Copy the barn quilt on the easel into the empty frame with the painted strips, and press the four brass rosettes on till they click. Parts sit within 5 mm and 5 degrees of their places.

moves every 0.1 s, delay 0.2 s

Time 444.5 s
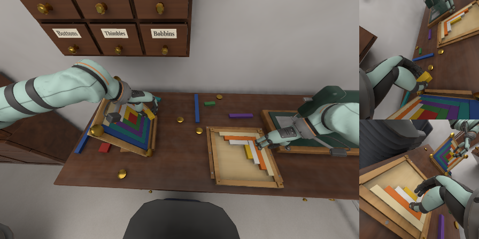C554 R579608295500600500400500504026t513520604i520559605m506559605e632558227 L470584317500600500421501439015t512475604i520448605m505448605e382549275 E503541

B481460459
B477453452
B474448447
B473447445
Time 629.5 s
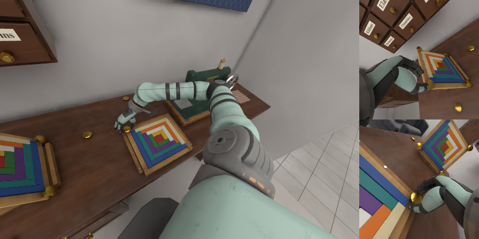C548 R459622333496600498418496443031t512518604i520561605m505562604e550563345 L407554253500600500581500441025t512479604i520441605m505442605e391532174 E446541

Rt500494500i500504500m500504500
Rt501498500i500501500m501500500
R500499498
R500495498m500499501
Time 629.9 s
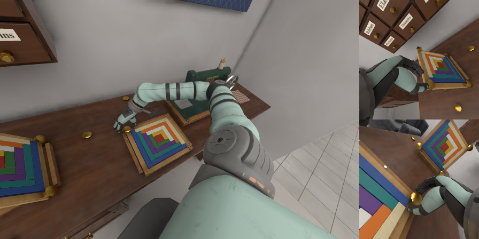C548 R459622333496600498418496443043t512512604i520566605m505567605e550563345 L407554253500600500581500441025t512479604i520441605m505442605e391532174 E446541

R500492498m500500501
hold
R501499498
hold
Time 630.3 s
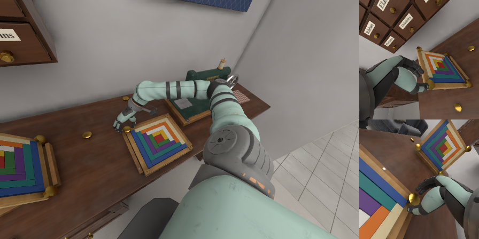C548 R459619332496600498418496444042t513512604i520566605m505566605e550562346 L407554253500600500581500441025t512479604i520441605m505442605e391532174 E446541

hold
R500493500
R498485503500502500500
R494480514501510500500
R490479527501518499500t500498501i500502501m500502500
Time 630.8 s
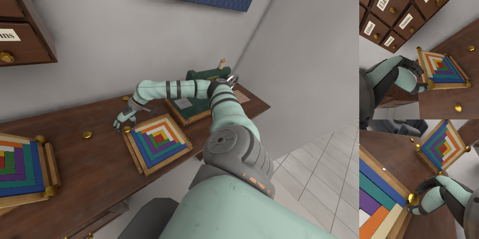C548 R459618333496600498418496443042t513512604i520566605m505566605e550561346 L407554253500600500581500441025t512479604i520441605m505442605e391532174 E446541

R486483537502523498500
R483488543503526498500t500498500
R481491546502526498500i500501500
R480493547502526498500
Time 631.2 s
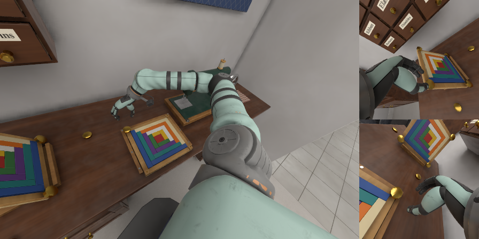C548 R455610345498600500406498465044t513511605i520568606m505568605e549556347 L407554253500600500581500441025t512479604i520441605m505442605e391532174 E446541

R481497547502527499500
R483502548501526501500
R486511547501525502500
R490520543501523503500e473515498
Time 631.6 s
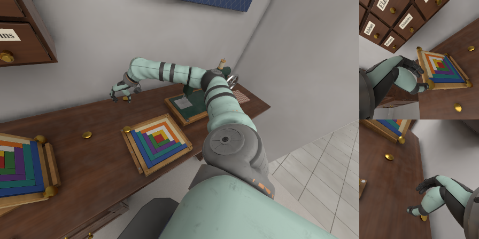C548 R446607366501600502400501504046t513510604i520569606m505568605e541555348 L407554253500600500581500441025t512479604i520441605m505442605e391532174 E446541

R494525533501518503500e478516496
R498526521501513503500
R500522511501508502500
R501515503
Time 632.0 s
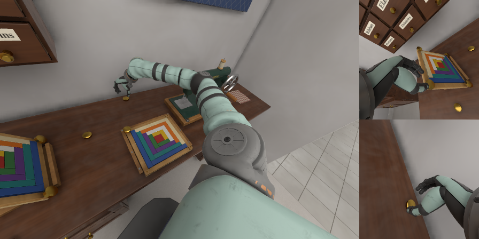C548 R441614385498600501407498537046t513510604i520569606m505568605e532560347 L407554253500600500581500441025t512479604i520441605m505442605e391532174 E446541

R501508498
hold
hold
hold
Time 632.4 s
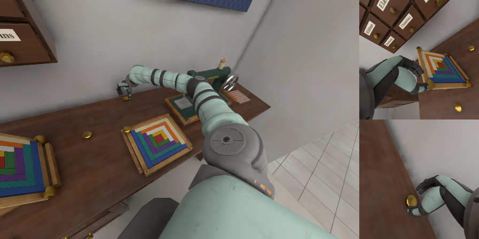C548 R441621389496600501410496543046t513510604i520569606m505568605e530564346 L407554253500600500581500441025t512479604i520441605m505442605e391532174 E446541

R501503499
R500507501
R500510500
R500511498
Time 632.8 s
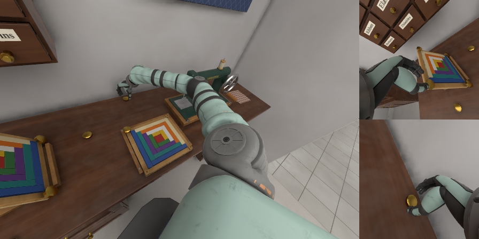C548 R441622390496600501410496543046t513510604i520569606m505568605e529564346 L407554253500600500581500441025t512479604i520441605m505442605e391532174 E446541

R501509498
R501505497
hold
Rt500503500i500497500m500497500
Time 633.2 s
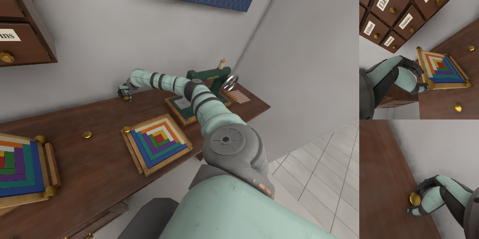C548 R441626391496600501410496543046t513510604i520569606m505568605e528567345 L407554253500600500581500441025t512479604i520441605m505442605e391532174 E446541

Rt500509500i500492500m500491500
Ri500491500
Rt500507500i500498500m500498500
Rt501512498i500496499m500496498
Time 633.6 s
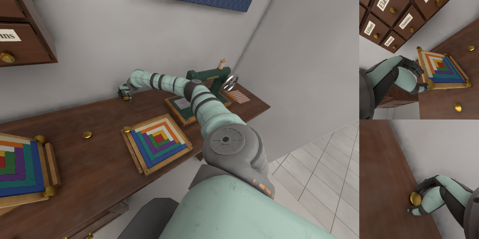C548 R441627391497600501410496543039t513512604i520564606m505563606e527567346 L407554253500600500581500441025t512479604i520441605m505442605e391532174 E446541

Rt501518496i499494498m500493497
R500501497t501517496i499492498
Rm500493498
hold
